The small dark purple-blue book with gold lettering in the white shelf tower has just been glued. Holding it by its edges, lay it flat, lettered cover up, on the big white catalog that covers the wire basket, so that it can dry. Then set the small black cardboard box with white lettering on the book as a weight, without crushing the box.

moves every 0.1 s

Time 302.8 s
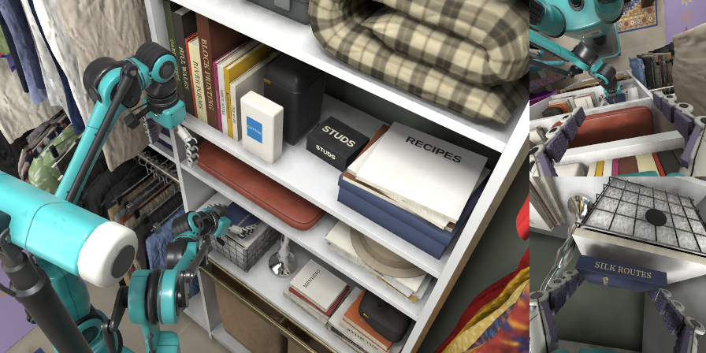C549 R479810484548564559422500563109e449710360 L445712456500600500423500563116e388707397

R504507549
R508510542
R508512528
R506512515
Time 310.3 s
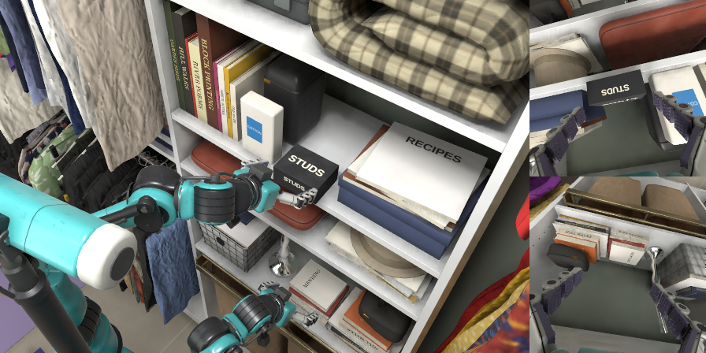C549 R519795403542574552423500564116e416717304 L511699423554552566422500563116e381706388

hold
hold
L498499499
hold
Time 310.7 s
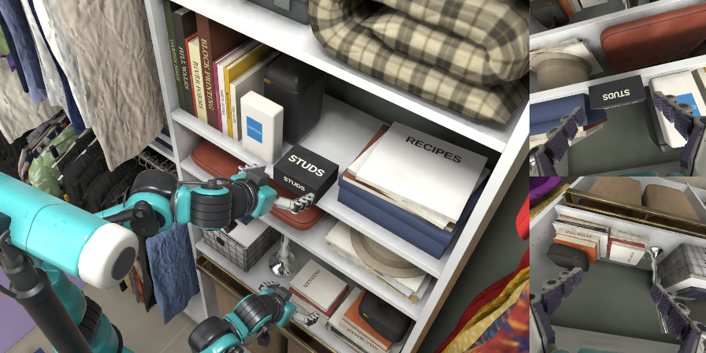C549 R520795404542574552423500564116e417717304 L511700422554552566422500563116e380706388

L498500500
L500508501499499500500
L502517504499498500500
L506521509499497500500
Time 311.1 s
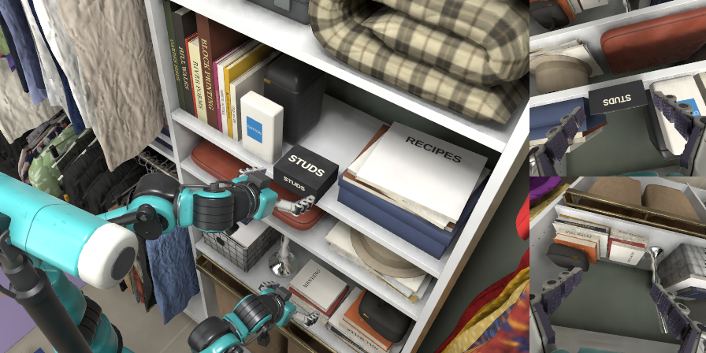C549 R520795404542574552423500564116e417717304 L511704422553553566422500562116e379706388

L509519513500497500500
L510511514
L509505512
L507500510
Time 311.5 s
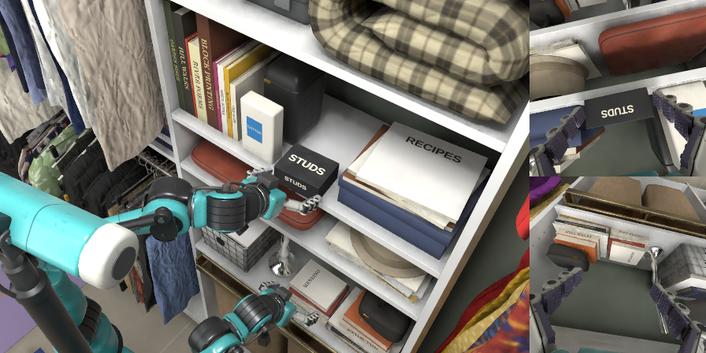C549 R520795404542574552423500564116e417717304 L515708427551553568420500560116e381706388

L506499509
L505498509
L505498509
L505498509
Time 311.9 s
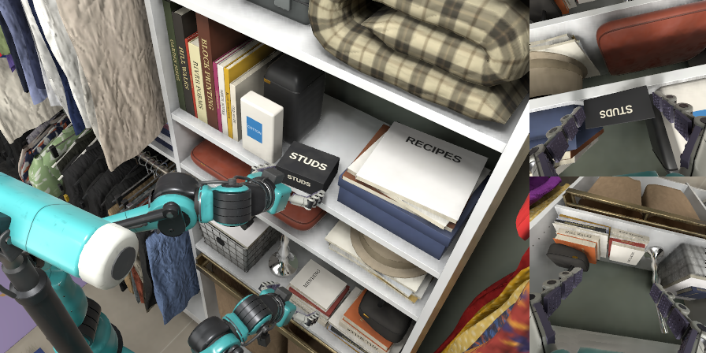C549 R520795404542574552423500564116e417717304 L518708430551553568420500560116e384706388

L504499508
L502499505
hold
hold
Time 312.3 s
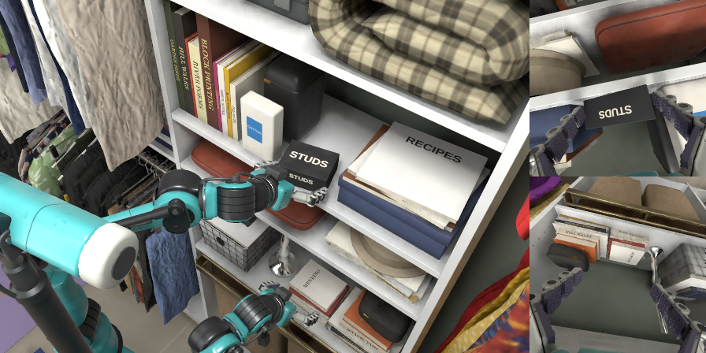C549 R520795404542574552423500564116e417717304 L519708432551553568420500560116e385706388

L499498500500500500494
hold
hold
L498499499
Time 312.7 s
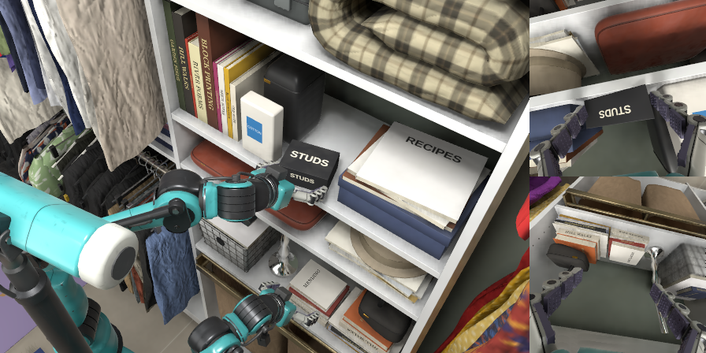C549 R520795404542574552423500564116e417717304 L519708432551553567420500560110e386706388

hold
L498495499
L498491499
L498489500
L498489500
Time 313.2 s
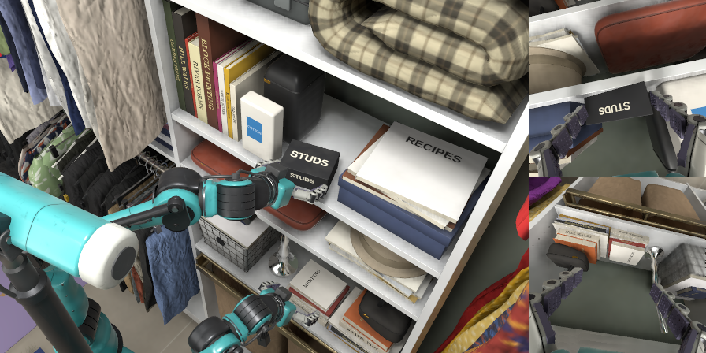C549 R520795404542574552423500564116e417717304 L519706432551553567420500560110e386706388

hold
hold
hold
hold
L498498499500500500506
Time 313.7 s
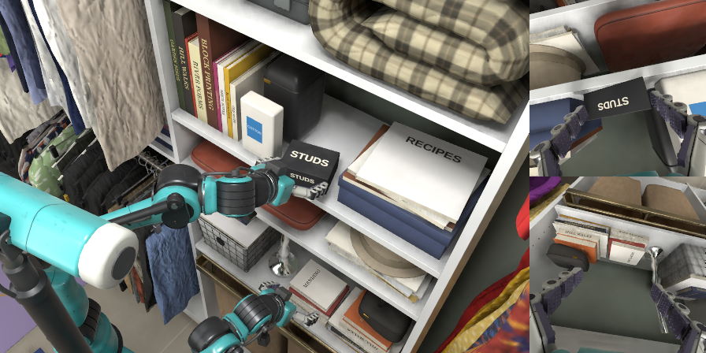C549 R520795404542574552423500564116e417717304 L519705432551553567420500560110e387706388

hold
hold
hold
L496496496500499500500
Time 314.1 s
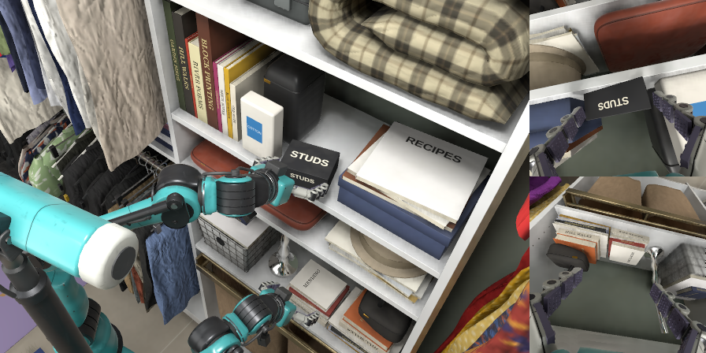C549 R520795404542574552423500564116e417717304 L519705432551553567420500560116e387706388

L490493489
L488489483500496499500
L490487481500491499500
L495487483500486499500
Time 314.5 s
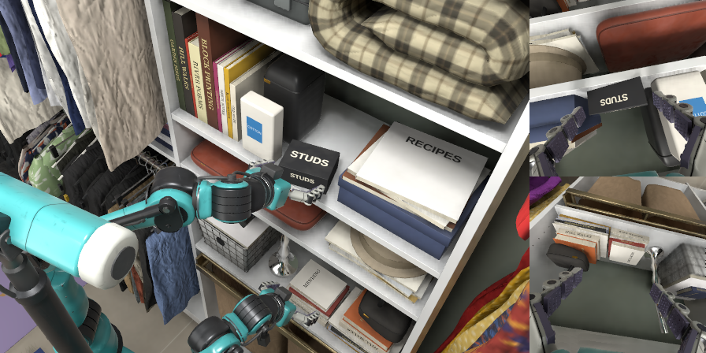C549 R520795404542574552423500564116e417717304 L516702428548553570418500557116e388706388

L500488484500484500500
L501490487500485500500
L500491489500488500500
L499493493501492500500
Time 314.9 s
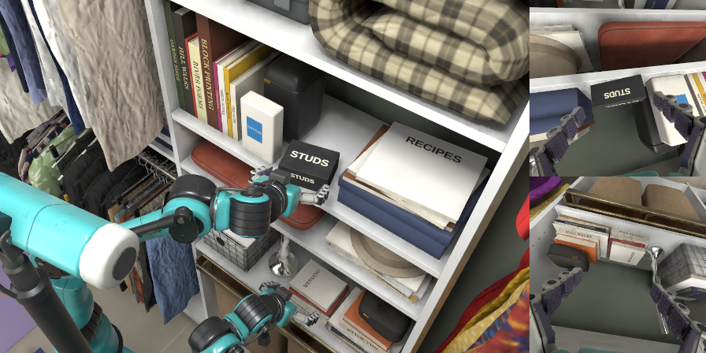C549 R520795404542574552423500564116e417717304 L517699423535553577409501541116e400708385

hold
L498498499
hold
hold
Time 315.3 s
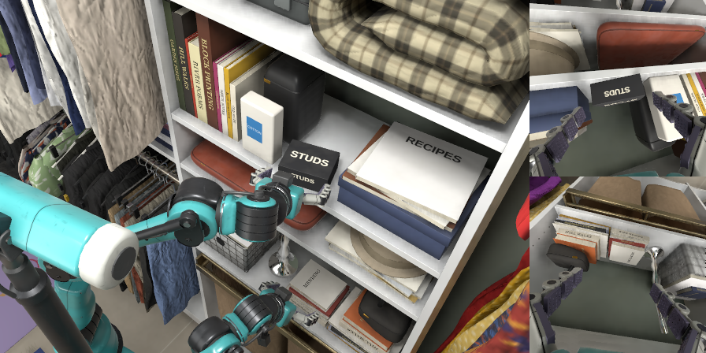C549 R520795404542574552423500564116e417717303 L517698422532553579407500538116e403709385

hold
L499508501
L500518504
L502524510
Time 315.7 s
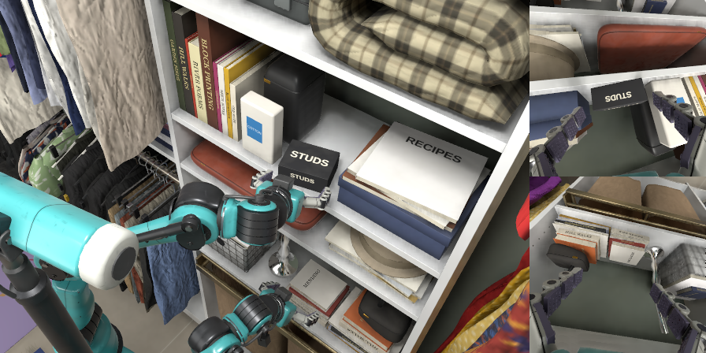C549 R520795403542574552423500564116e417717304 L517702423532553579408500538116e401708385

L503522515499500500500
L504514517
L504506516
L504500513
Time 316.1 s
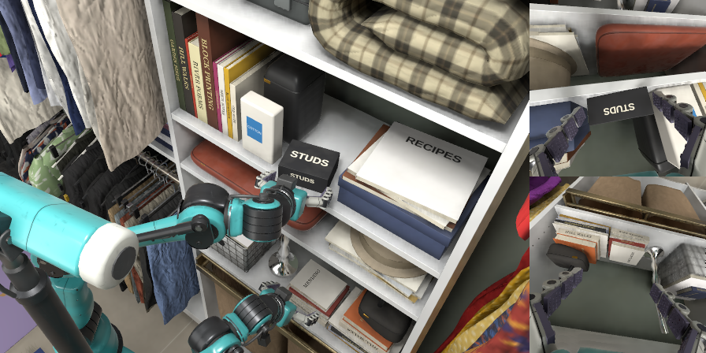C549 R520795404542574552423500564116e417717304 L519707428532553578408500538116e399708386

L503498511
L502498510
L502498510
L502498510
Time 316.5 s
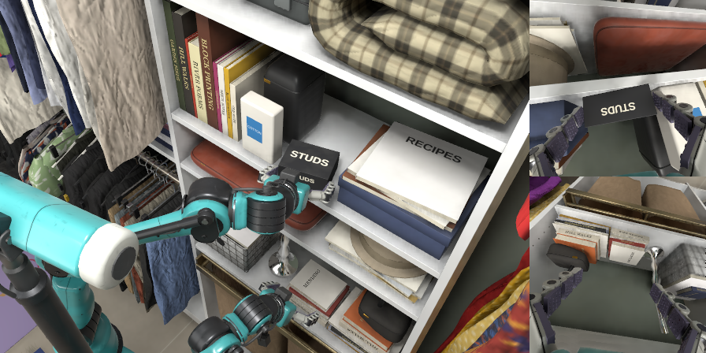C549 R520795404542574552423500564116e417717304 L520707432532553578408500538116e401708387

L502498509
L501498506
hold
hold
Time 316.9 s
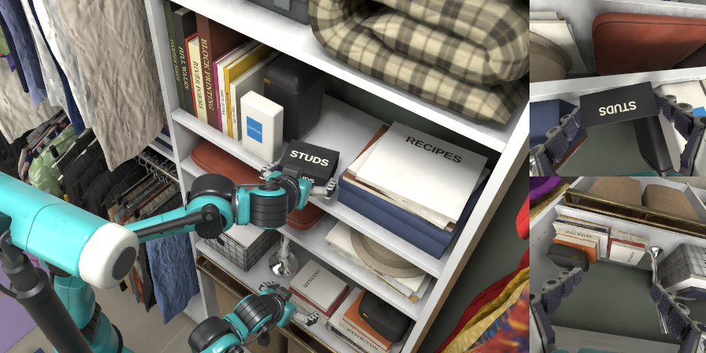C549 R520795404542574552423500564116e417717304 L522707434532553578408500538116e402709387

L498499500500500500494
hold
hold
hold
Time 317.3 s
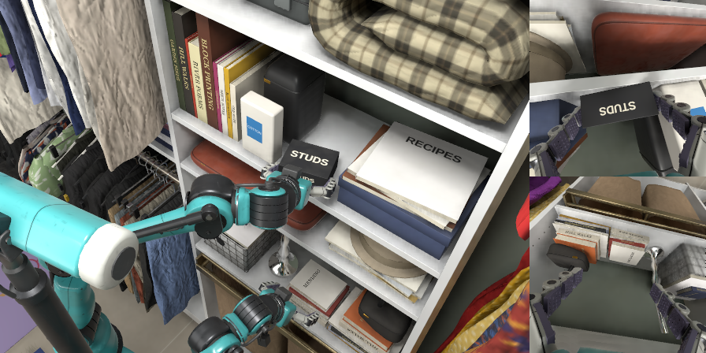C549 R520795403542574552423500564116e417717304 L522707434532553578408500538113e402709387

L498498500
L498495500
L498492500
L498489500
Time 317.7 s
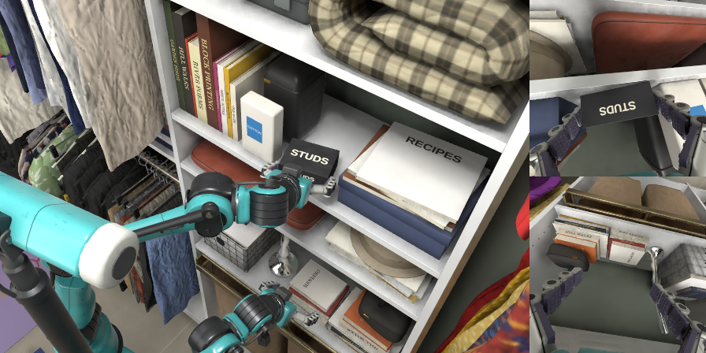C549 R520795404542574552423500564116e417717304 L522706434532554578408500538113e402709387

L498489500
L498491499
hold
hold
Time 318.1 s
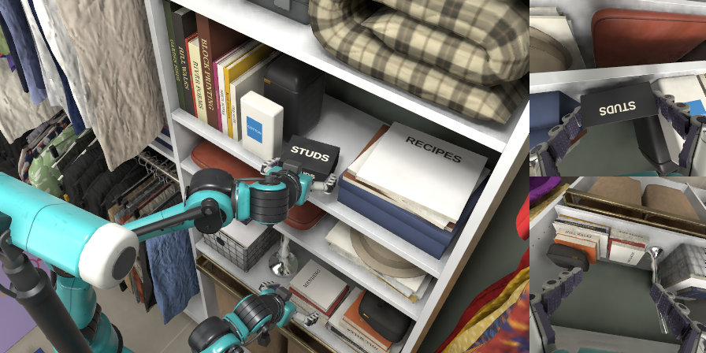C549 R520795404542574552423500564116e417717304 L522704434532554578408500538113e404709387

L498498500
hold
L497498498
L491497490
L484496479501501499500
L474494464501502499500
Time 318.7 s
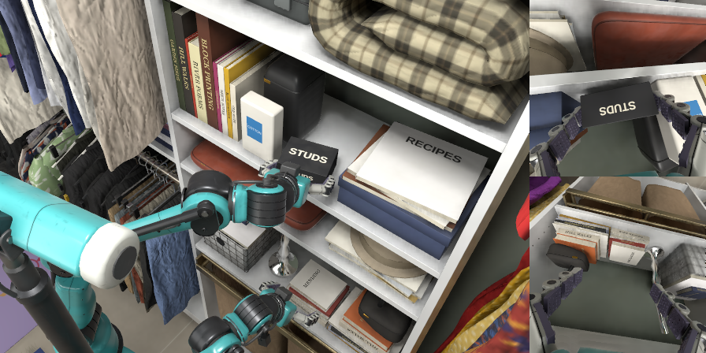C549 R520795404542574552423500564116e417717304 L520704432533553578408500538113e402709387

L467493453500504500500
L463492447500505500500
L461495447500505501500
L457505456500506500500
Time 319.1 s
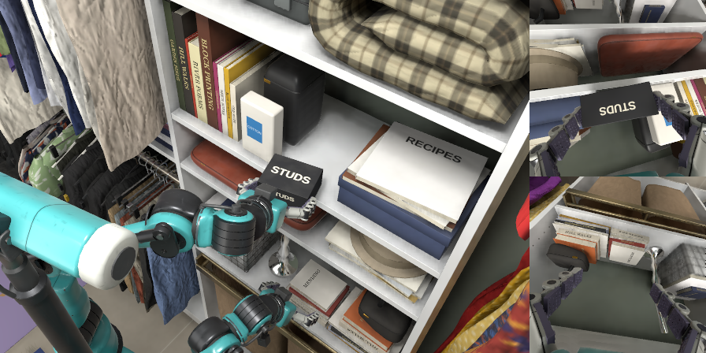C549 R520795403542574552423500564116e417717304 L508702414537552577410500543113e389706386

L455518468499506500500
L455533490499506500500
L459544509499505501500
L463550522499504501500
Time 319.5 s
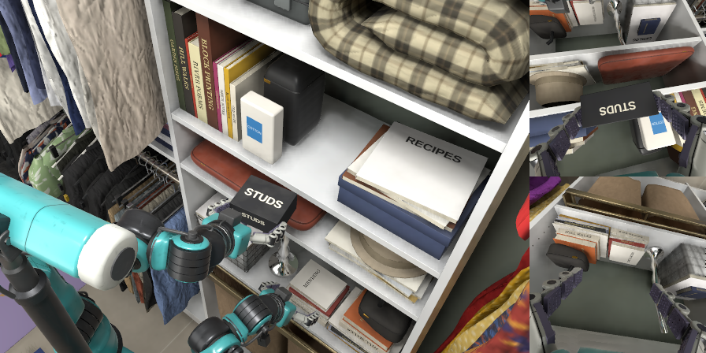C549 R520795404542574552423500564116e417717304 L494711408543552574413500550113e369706391

L465551526499503501500
L466551526500503500500
L465551525500503500500
L465551526500504500500
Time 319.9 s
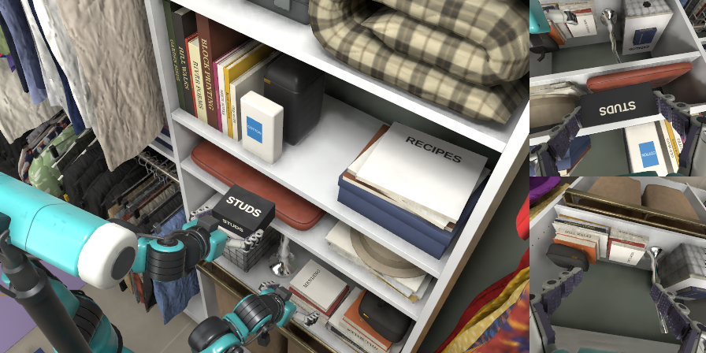C549 R520795404542574552423500564116e417717304 L484728417545553572415500553113e350711395

L466551526500504501500
L466551526500504501500
L466551525500503500500
L466550525500503500500
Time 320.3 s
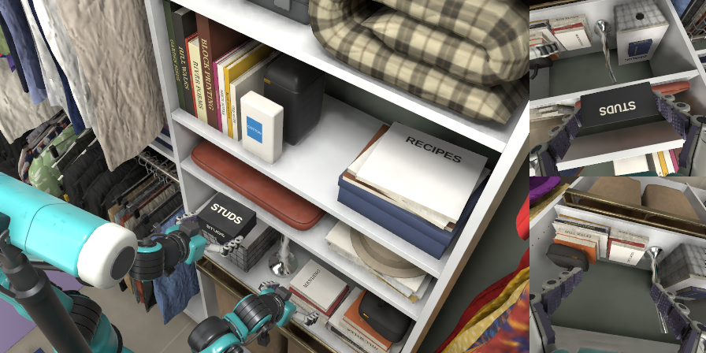C549 R520795404542574552423500564116e417717304 L471749427549553569419500558113e333719393

L466550526500503500500
L466550526500503500500
L467551526500503500500
L470550528500503500500
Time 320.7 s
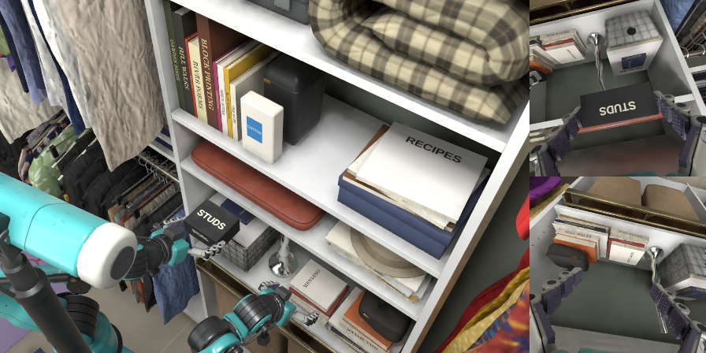C549 R520795404542574552423500564116e417717304 L459767437552553567421500561113e320730381

L474549531500503501500
L484546536500503501500
L495541542
L508533546500501500500
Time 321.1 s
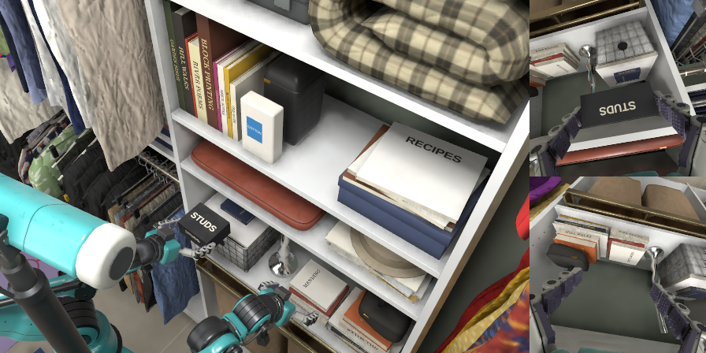C549 R519795404543574552423500564116e417717304 L453784449555553565424500565113e325730360

L518526549
L525521549
L528519549
L530518548
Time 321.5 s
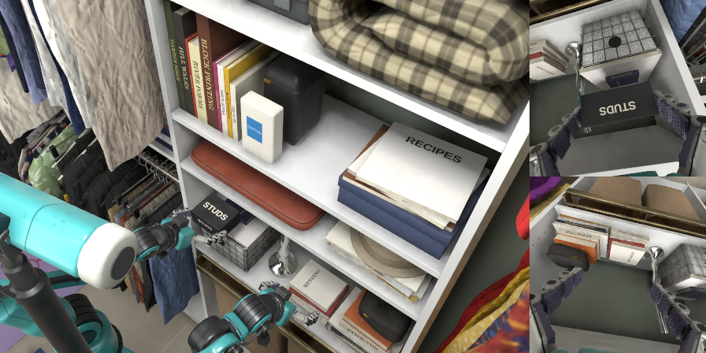C549 R520795404542574552423500564116e417717304 L460793467555553565424500565113e354712367

L531518548
L531518548
L529518547
L524520540
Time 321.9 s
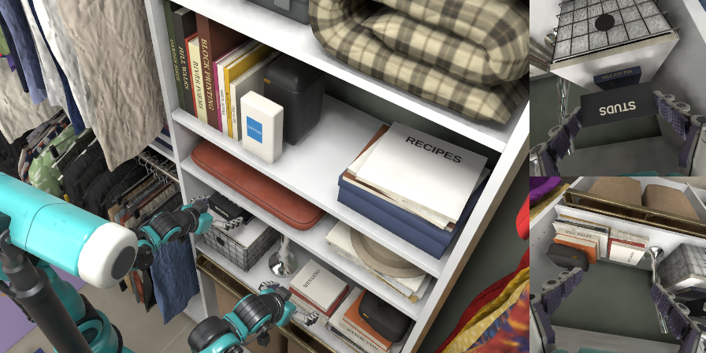C549 R520795404542574552423500564116e417717304 L471800484555553565424500565113e378706386

L519521530
L512519517
L506515508
L502508502
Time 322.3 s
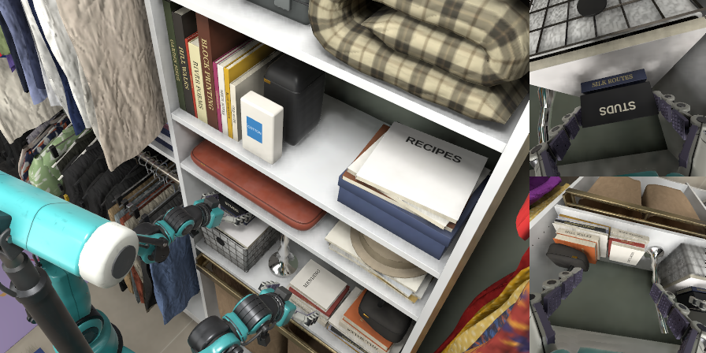C549 R520795404542574552423500564116e416717303 L477808492555553565424500565113e390707399

hold
hold
hold
L499500499500500500510
hold
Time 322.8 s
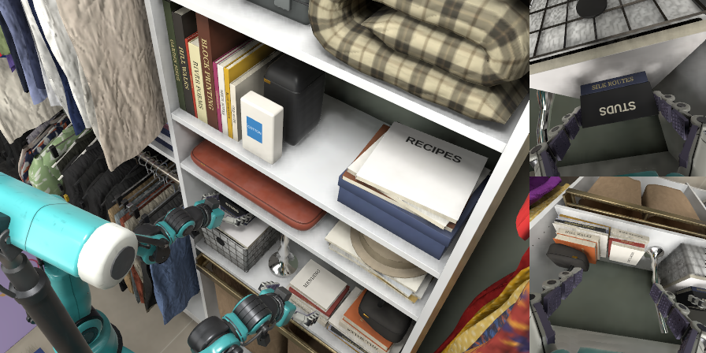C549 R520795404542574552423500564116e417717304 L477808492555553565424500565113e391707400

hold
L496498495
L493495491
L490493488
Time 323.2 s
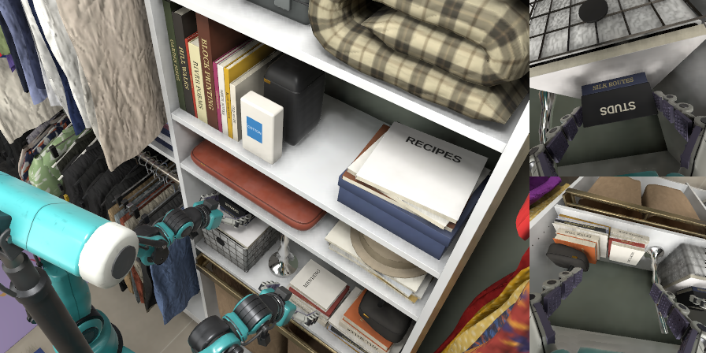C549 R520795404542574552423500564116e417717304 L475808491555553565424500565116e390707398

L488491486
L486490484
L483488480
L477484472
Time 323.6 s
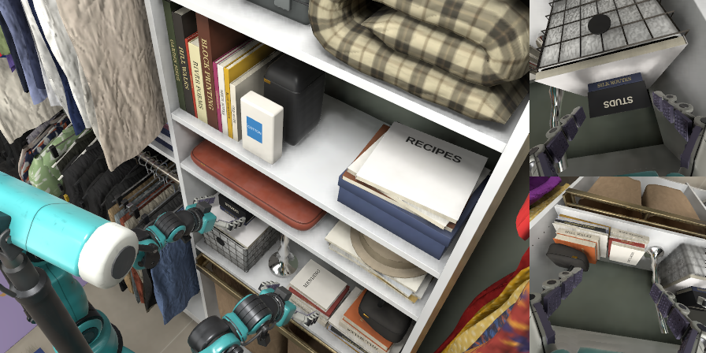C549 R520795404542574552423500564116e417717304 L471805485555553565424500565116e383706392

L471481464
L467479460
L468480461
L474484468
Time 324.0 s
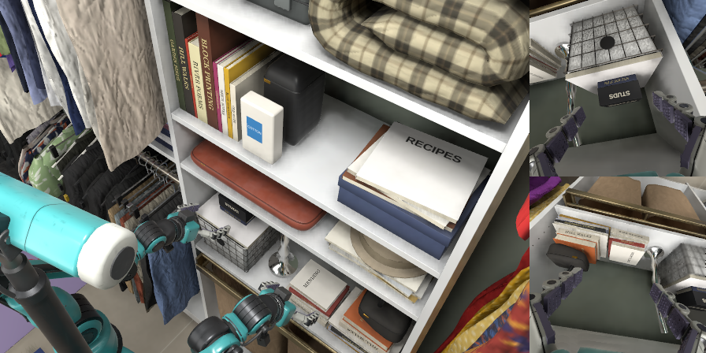C549 R520795404542574552423500564116e417717304 L460798472555553564424500565116e365708374

L482489477
L490493488
hold
hold
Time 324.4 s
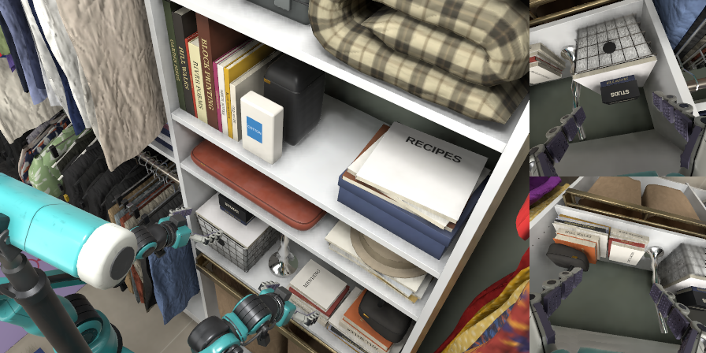C549 R520795404542574552423500564116e417717304 L456796468555553565424500565116e355712365

L499498499
hold
hold
hold
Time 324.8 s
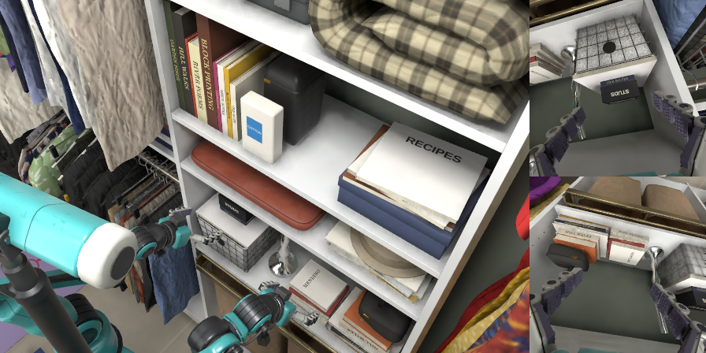C549 R520795404542574552423500564116e417717304 L456796468555553565424500565116e355713365

hold
hold
hold
hold
